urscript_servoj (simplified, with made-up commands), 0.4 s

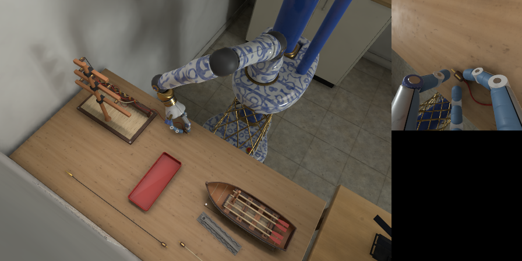R joints 10 64 -42 98 69 78 11, 449 -165 27, 9 57 -82, -12 -81 -57, 26, tips 0 -21 146, 18 10 147, -18 10 146. Torso joints 590. Base. Camera 964 157 1152, -42 -22 -88, -55 84 6
servoj([0.1674, 1.1119, -0.7287, 1.7098, 1.2086, 1.3541, 0.1913])
rq_move(208)
set_thumb([0.000, -0.021, 0.146])
set_index([0.018, 0.010, 0.147])
set_middle([-0.018, 0.010, 0.146])
set_torso([0.590])
set_base([0.000, 0.000, 0.0000])

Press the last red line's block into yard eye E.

servoj([0.1646, 1.1310, -0.7102, 1.7106, 1.2276, 1.3305, 0.1844])
rq_move(209)
set_thumb([0.000, -0.021, 0.147])
set_middle([-0.019, 0.011, 0.146])
